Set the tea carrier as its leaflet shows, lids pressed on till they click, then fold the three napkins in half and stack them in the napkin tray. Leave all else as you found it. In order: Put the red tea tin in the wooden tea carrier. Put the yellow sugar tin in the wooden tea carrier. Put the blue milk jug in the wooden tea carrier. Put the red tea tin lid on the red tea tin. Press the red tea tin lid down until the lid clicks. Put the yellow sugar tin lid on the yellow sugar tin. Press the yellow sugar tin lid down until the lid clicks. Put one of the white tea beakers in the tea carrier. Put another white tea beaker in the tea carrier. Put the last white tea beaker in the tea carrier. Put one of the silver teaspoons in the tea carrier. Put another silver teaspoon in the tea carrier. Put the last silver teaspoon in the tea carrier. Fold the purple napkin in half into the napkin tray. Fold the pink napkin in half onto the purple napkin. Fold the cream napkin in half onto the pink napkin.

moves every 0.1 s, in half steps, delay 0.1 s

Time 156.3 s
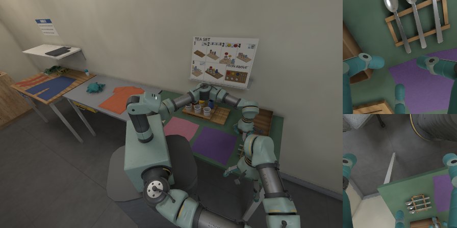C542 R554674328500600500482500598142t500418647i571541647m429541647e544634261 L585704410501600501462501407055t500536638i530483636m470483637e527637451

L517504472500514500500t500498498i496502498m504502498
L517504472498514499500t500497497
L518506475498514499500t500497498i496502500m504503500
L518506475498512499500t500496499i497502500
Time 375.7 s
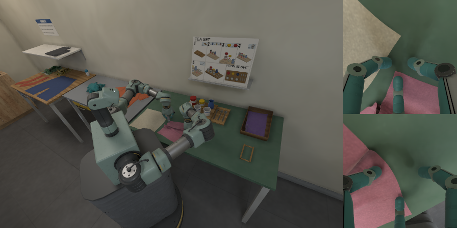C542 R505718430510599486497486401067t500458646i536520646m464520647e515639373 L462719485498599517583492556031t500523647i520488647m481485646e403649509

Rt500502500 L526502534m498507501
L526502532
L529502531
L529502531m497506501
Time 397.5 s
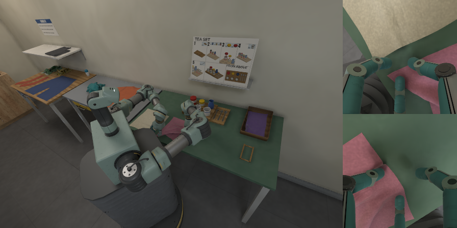C542 R506718436507599484483486402058t500463646i532518647m468518646e512640378 L440718449471594518559503581032t500523647i520488646m478487647e426658501

L495500496
L493492495
L495486496m490486504
L497482497i501500500m491489502
L502482501498504499500m495494500
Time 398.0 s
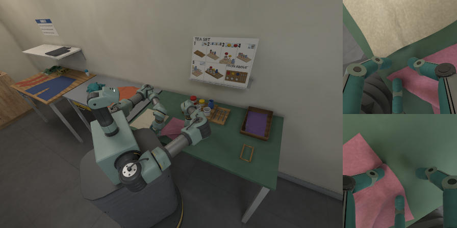C542 R506718436507599484483486402058t500463646i532518647m468518646e512640378 L439716449471594518559503580039t500523647i520488646m473477650e427657501

L507482505496508499500t500502500i502499500m501504498
L512486513494512500500i502499500m506511497
L516490519490518498500t500503500i502499500m507511497
L520494525486522497500t500504500i503498500m504507498
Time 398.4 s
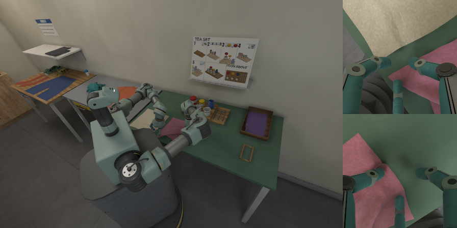C542 R506718436507599484483486402058t500463646i532518647m468518646e512640378 L441714450472595517563505577039t500525647i522487646m473481649e426655502

L524494531484526496500t500502500i502499500
L526494532484528496500t500504500i504498500m498500499
L528494532484530496500t500501500i502499500m499500499
L528492532483530495500t500505500i504498500m496498500
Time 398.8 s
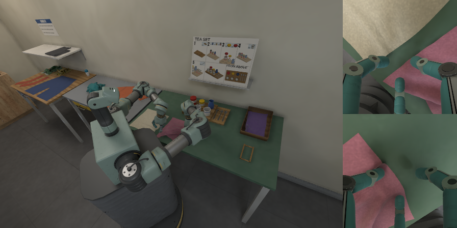C542 R506718436507599484483486403058t500463646i532518647m468518646e512640378 L445714455476596512574510566042t500529647i525486646m475486647e419652505

L527492534482530497500t500502500i502499500m498499500
R499500497 L526492532484528496500t500505500i505498500m496497500
R499498497t500496501 L524494531484526496500t500501500i502499500m498499500
R497494497497502501500 L520496525488522497500t500504500i503498500m496498500
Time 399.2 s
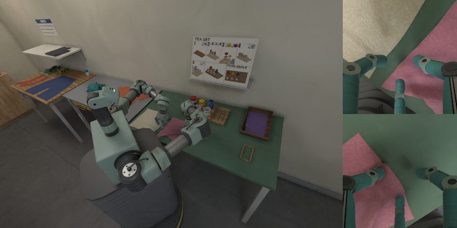C542 R506718436507599484483485403058t500463647i532518647m468518646e512640378 L450713461480598506585515551050t500533647i529484646m472484647e413649507

R493492497498504499500 L518498520490518498500
R491492496500506500500 L512504513494512498500t500502500i502499500m498499500
R489494496500506500500t500501500 L509512510
R491498494500506500500t500503499 L505518509
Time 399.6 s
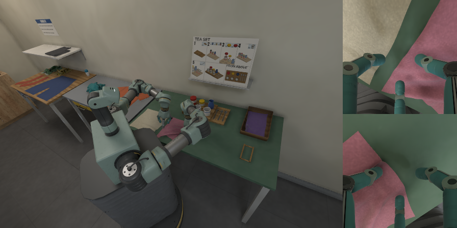C542 R505717436506598483481485403060t500460647i532518647m468518646e511639379 L453713465481598502590516541056t500536647i531482647m469482647e410648508

R491502496 L504518506500500500500
R494504498 L503518503
R497506497500502500500 L502516501
R499506497 L500514500
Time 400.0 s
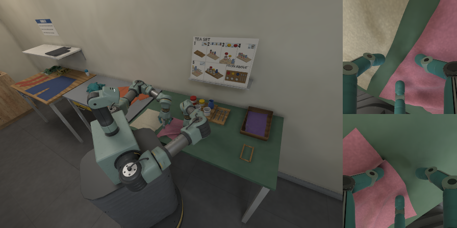C542 R504718436506598483479484404058t500462646i532518647m468518646e511640379 L454717466481598502590517541056t500536647i531482647m469482647e410650508

L499510497
R498504495 L498506495
R497504492t500500501 L496504494
R494504489 L493502491
